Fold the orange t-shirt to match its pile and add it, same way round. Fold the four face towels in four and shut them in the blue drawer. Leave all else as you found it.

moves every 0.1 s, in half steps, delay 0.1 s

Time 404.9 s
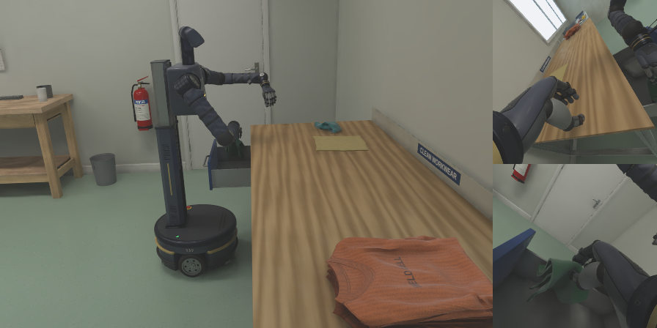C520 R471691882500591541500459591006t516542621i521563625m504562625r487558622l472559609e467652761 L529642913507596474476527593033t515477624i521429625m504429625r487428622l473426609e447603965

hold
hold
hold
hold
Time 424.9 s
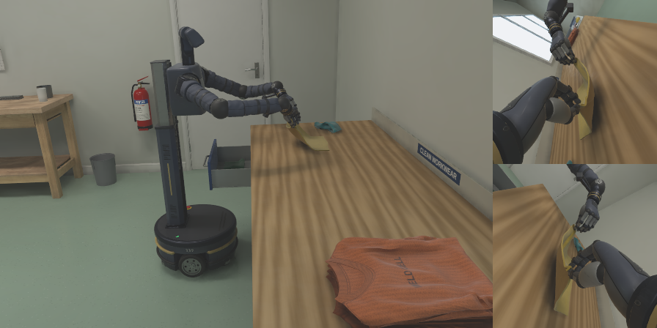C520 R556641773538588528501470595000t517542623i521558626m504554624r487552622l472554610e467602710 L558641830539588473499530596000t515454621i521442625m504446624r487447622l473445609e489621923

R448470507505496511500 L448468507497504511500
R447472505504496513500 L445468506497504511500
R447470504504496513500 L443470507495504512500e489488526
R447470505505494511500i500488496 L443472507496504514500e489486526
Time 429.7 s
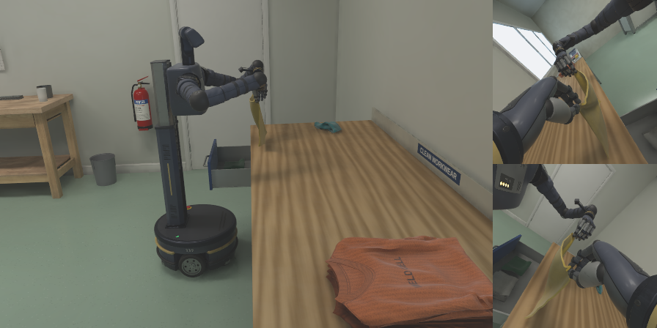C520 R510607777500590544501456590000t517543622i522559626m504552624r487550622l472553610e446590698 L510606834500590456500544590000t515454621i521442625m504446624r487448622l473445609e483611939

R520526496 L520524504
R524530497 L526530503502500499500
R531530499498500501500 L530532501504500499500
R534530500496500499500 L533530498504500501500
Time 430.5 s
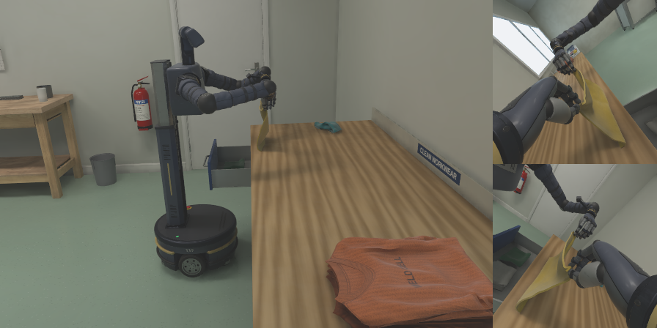C520 R522619776499591541501459591000t517543622i522559626m504552624r487550622l472553610e455594702 L522618835499591459500541591000t515454621i521442625m504446624r487448622l473445609e484615936

R535528500496500499500e530504516 L535528500504498499500
R534530500496500499500e527502515 L535530498504498499500
R534530500496500499500 L533530498504500499500
R532530501496500499500 L532530501504500501500
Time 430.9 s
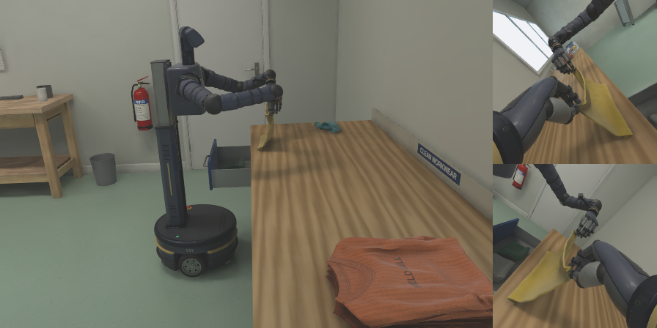C520 R530625776500593538500462593000t517543622i522559626m504552624r487550622l472553610e461595705 L530625835500592462500538592000t515454621i521442625m504446624r487448622l473445609e486616933

R532530501 L532530501504500501500
R532530501496500499500 L532532501504500499500
R532530501 L533532498504500499500
R532532501496500499500 L533532498504500499500
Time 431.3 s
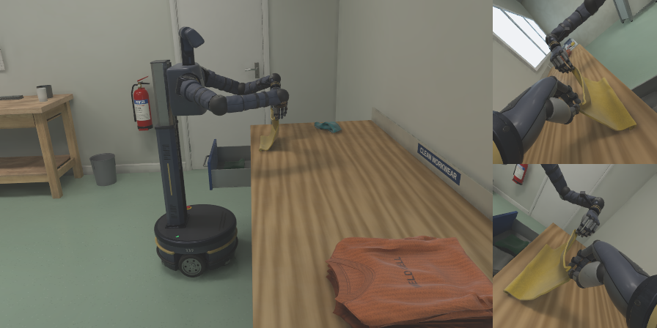C520 R537632776499594535500465594000t517543622i522559626m504552624r487550622l472553610e467598709 L537632835499594465500535594000t515454621i521442625m504446624r487448622l473445609e488618929

R531534499 L531530499504500499500
R531534499496500499500 L529532500
R531532499 L529532500504500499500
R528528502496500499500 L529530500
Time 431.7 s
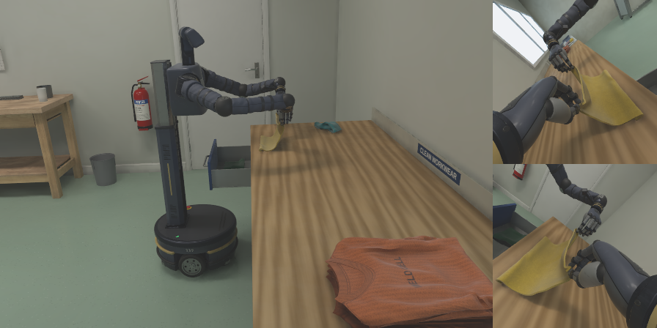C520 R544639776499594533500467594000t517543622i522559626m504552624r487550622l472553610e473600714 L544639835500594467500533594000t515454621i521442625m504446624r487448622l473445609e490619924

R523526501 L525526501502498499500
R518520499 L517520501502498499500
R510512499e511496509 L510512499502500499500
R504504501e503496503
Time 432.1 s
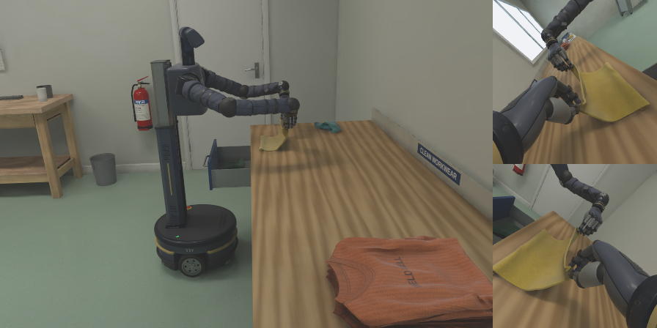C520 R549645776499595531500469595000t517543622i522559626m504552624r487550622l472553610e477603719 L549645835500595469499531595000t515454621i521442625m504446624r487448622l473445609e491620920

Re502498501
R500500500498500501500
L501500502
hold
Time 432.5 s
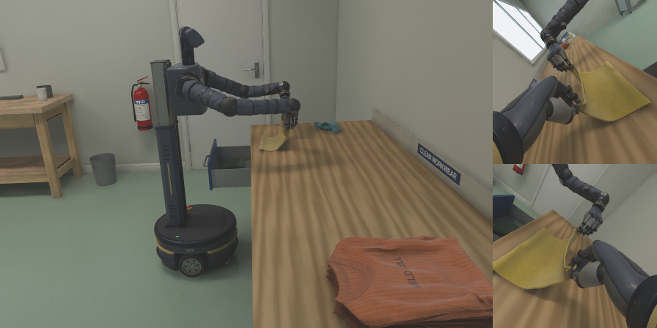C520 R550646776500595531500469595000t517543622i522559626m504552624r487550622l472553610e478602720 L550645835500595469500531595000t515454621i521442625m504446624r487448622l473445609e491620919

hold
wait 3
R504500501499502498500 L504500499
R508500500501502496500 L510500499501498496500
R516502499500502492500 L516500499502498491500
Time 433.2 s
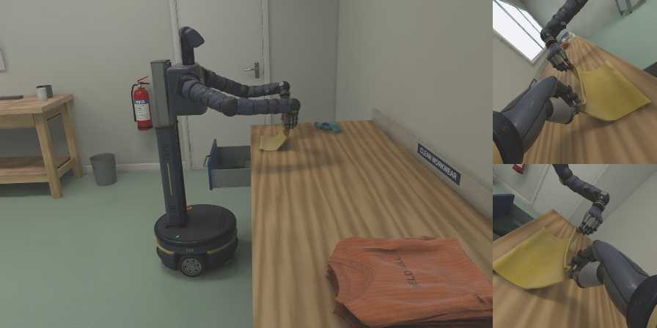C520 R550646776500595530501470595000t517543622i522559626m504552624r487550622l472553610e478602720 L550645835500595469500531595000t515454621i521442625m504446624r487448622l473445609e491620919

R525502499499502490500 L523502499501498489500
R531502499498504488500 L529502498502496487500
R535504500498504486500 L533502498502496487500e507488496
R535504500497504484500 L533504498502496485500e507492494
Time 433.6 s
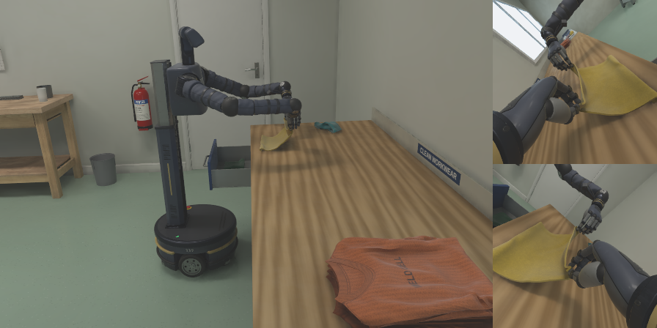C520 R556646775508595530500470595000t517543622i522559626m504552624r487550622l472553610e479602721 L556646835508595471500529596000t515454621i521442625m504446624r487448622l473445609e492619918

R535502500497504484500 L533504498502496485500
R531502499496504487500 L529502498502496487500
R527502500497504489500 L527502498502496487500
R521500500499504490500 L521502500501496489500
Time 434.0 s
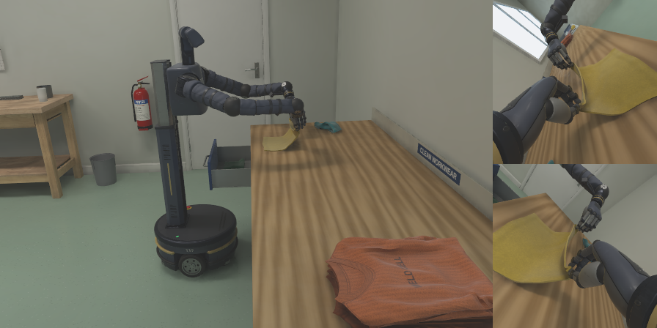C520 R564647775519594528500472596000t517543622i522558626m504552624r487550622l472553610e482603724 L563646835519594473500528596000t515454621i521442625m504446624r487448622l473445609e494618916

R515502500 L511502501
L504500499
R500500500499500498500 L502500499499500498500
L500498500
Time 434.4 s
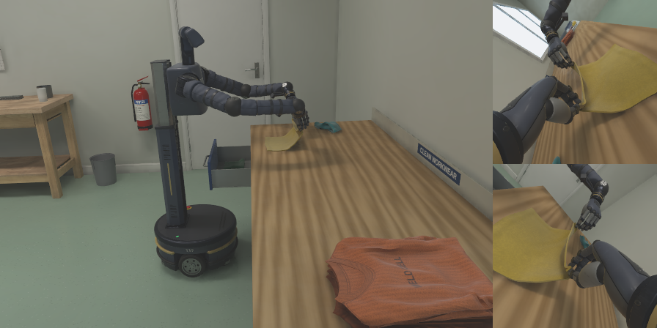C520 R567647775523593527500472596000t517543622i522558626m504552624r487550622l472553610e483603726 L566647835523594473500527596000t515454621i521442625m504446624r487448622l473445609e494618915

hold
R500498500
hold
hold
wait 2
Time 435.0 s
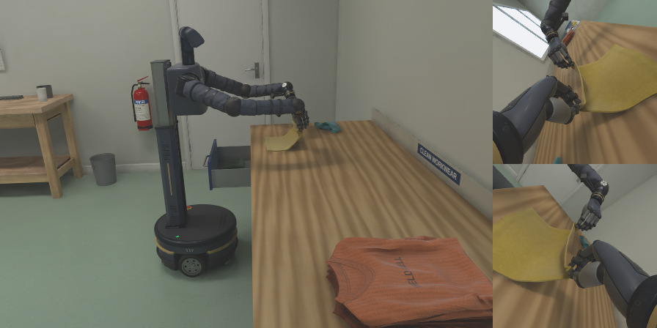C520 R567647775524593527500472596000t517543622i522558626m504552624r487550622l472553610e482603725 L566647835524593473500528596000t515454621i521442625m504446624r487448622l473445609e494618915

R494498500 L494498500
R487496500 L487496500
R477494499 L477494499
R468492499 L468494499
R460494499502500501500e469494466 L462496499498500501500
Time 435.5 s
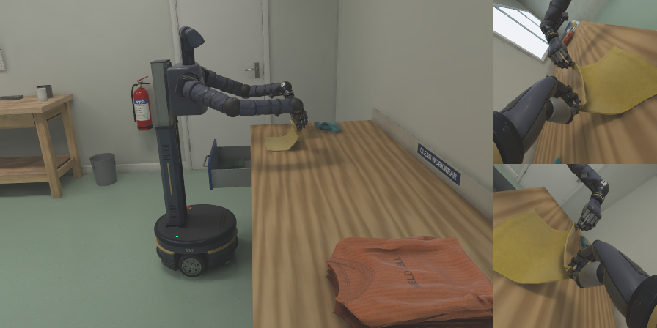C520 R565647775524593527500473596000t517543622i522558626m504552624r487550622l472553610e480603723 L564646834524593473500528596000t515454621i521442625m504446624r487448622l473445609e493619917

R458496498 L460498498
R458498498502500499500 L460500499
R458502498 L460504499499500498500
R458508498499500498500 L460510498e481504529
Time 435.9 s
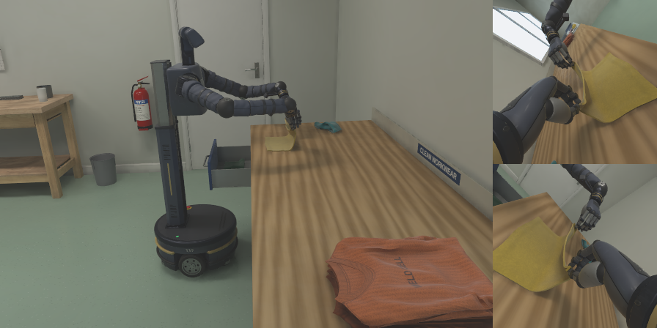C520 R556646775524593528501471596000t517543622i522558626m504552624r487550622l472553610e473603715 L555645834524593472500528596000t515454621i521442625m504446624r487448622l473445609e489621923

R460514499499500496500 L460516498501498498500
R460520499499500496500 L462520499503498497500
R462522499499502496500 L462522499503500495500
R464524498497502497500 L464522498503500495500
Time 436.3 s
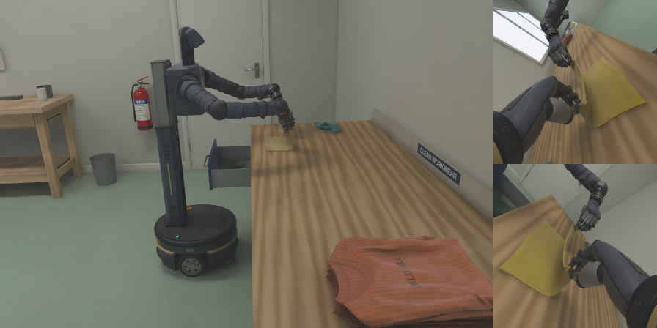C520 R547648774526593527500472596000t517543622i522558626m504552624r487550622l472553610e465603709 L547649834527593474500527596000t515454621i521442625m504446624r487448622l473445609e485622928

R464526498496500495500 L466526498503498495500
R464526498498500494500 L466528498503498495500
R466528500498502494500e470498484 L466528498503500495500
R466530500496502495500e473494485 L468528497503500495500
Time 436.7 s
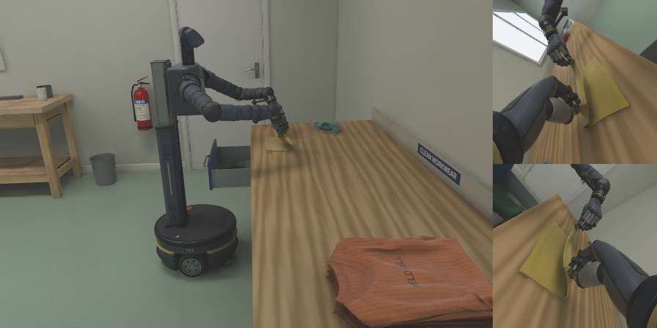C520 R539654774530592525500474597000t517543622i522558626m504552624r487550622l472553610e458604705 L539654833531592476500525597000t515454621i521442625m504446624r487448622l473445609e481625932

R466530500496500495500 L468530499503498495500
R469530501497500497500 L469530501503498497500
R469530501496500499500 L469528501504500499500i499509497
R469528501496500499500 L470530499504500501500
